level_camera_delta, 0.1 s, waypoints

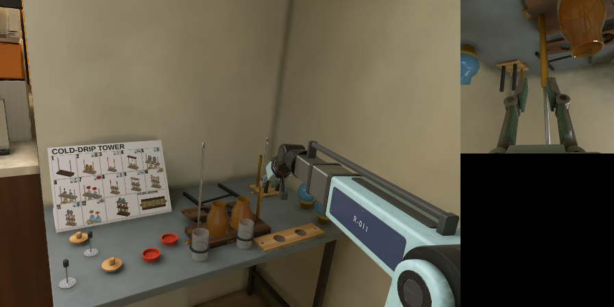R 183 474 1117, -15 72 67, -97 0 -22, 29. Camera 1433, 3 32 95, 100 -9 0

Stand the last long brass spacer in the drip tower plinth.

R543471552500502501507
